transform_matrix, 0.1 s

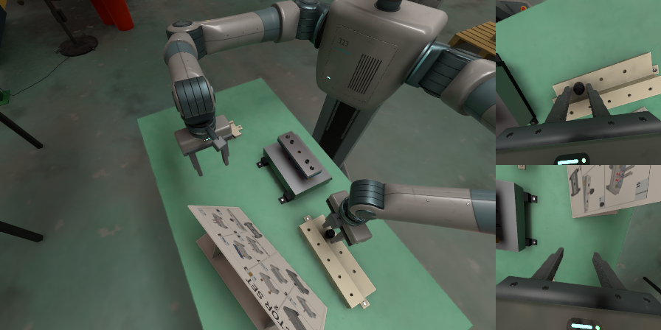R 658 -129 184, 0 0 -100, 93 -36 0, 72. L 532 248 42, 0 0 -100, 53 85 0, 40. Base. Camera 843 190 741, -39 -37 -84, -67 74 -1
right matrix: 0.364 0.931 0.002 0.658 0.931 -0.364 -0.002 -0.129 -0.001 0.003 -1.000 0.184; gripper: 0.072
left matrix: -0.847 0.531 -0.004 0.532 0.531 0.847 0.000 0.248 0.004 -0.002 -1.000 0.042; gripper: 0.040
base: 0.000 0.000 0.000

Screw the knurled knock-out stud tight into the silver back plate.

right matrix: 0.364 0.931 0.002 0.658 0.931 -0.364 -0.001 -0.129 0.000 0.002 -1.000 0.184
left matrix: -0.847 0.532 -0.002 0.532 0.532 0.847 0.000 0.248 0.002 -0.001 -1.000 0.034
